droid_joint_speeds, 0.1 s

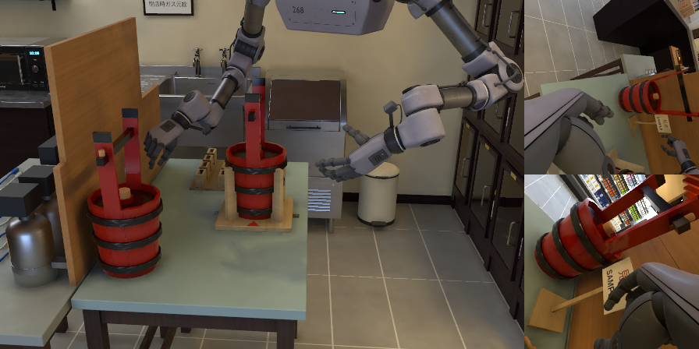R joints -41 29 99 -46 -18 55, 287 -442 198, 23 -37 -90, 97 12 20, 22, tips 15 21 124, 23 72 126, 5 43 74, -11 40 66, -27 37 59. L joints -28 40 128 90 -60 55, 278 163 362, -30 -95 -8, -72 17 67, 96, tips 15 12 123, 26 -105 124, 5 -106 125, -16 -106 122, -40 -102 103. Torso joints 784. Base. Camera 1435 746 795, -77 -53 -37, -57 82 0

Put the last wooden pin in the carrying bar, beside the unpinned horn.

[0.28, -0.18, -0.29, 1.64, 0.14, -1.17, 0.78, 0.000, 0.000, 0.000, 0.000, 0.000, 0.000, 0.000, 0.000, 0.000, 0.000, 0.000, 0.000, 0.000, 0.000, 0.000, 0.00, 0.01, 0.00, 0.00, 0.00, 0.00, 0.00, 0.000, 0.000, 0.000, 0.000, 0.000, 0.000, 0.000, 0.000, 0.000, 0.000, 0.000, 0.000, 0.000, 0.000, 0.000, 0.000, 0.000, 0.000, 0.00]
